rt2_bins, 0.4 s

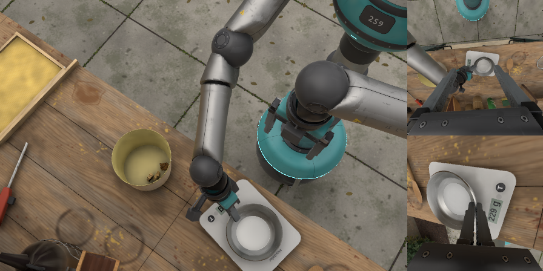R 524 -28 46, 6 41 -91, -17 -89 -41, 4. L 401 -10 374, 0 0 -100, 0 100 0, 80. Camera 688 6 1115, -26 -19 -95, -58 82 -1

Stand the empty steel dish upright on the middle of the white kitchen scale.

0 129 128 127 127 129 128 174 128 128 128 128 128 128 0
